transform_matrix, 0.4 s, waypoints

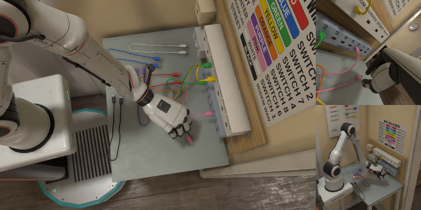R 571 -98 93, 19 -31 -93, 70 -62 35, 7, tips 21 46 177, 22 86 178, 9 62 106, -14 57 94, -30 55 84. Camera 451 -270 920, 7 32 -95, 97 -24 -1
matrix: 0.686 0.702 0.192 0.571 0.721 -0.621 -0.307 -0.098 -0.096 0.349 -0.932 0.093; gripper: 0.007; thumb: 0.021 0.046 0.177; index: 0.022 0.086 0.178; middle: 0.009 0.062 0.106; ring: -0.014 0.057 0.094; little: -0.030 0.055 0.084

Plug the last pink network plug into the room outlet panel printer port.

matrix: 0.279 0.956 0.092 0.582 0.811 -0.184 -0.555 -0.104 -0.513 0.230 -0.827 0.078; thumb: 0.022 0.046 0.177; index: 0.022 0.087 0.178; middle: 0.008 0.062 0.107; ring: -0.015 0.057 0.094; little: -0.030 0.055 0.085
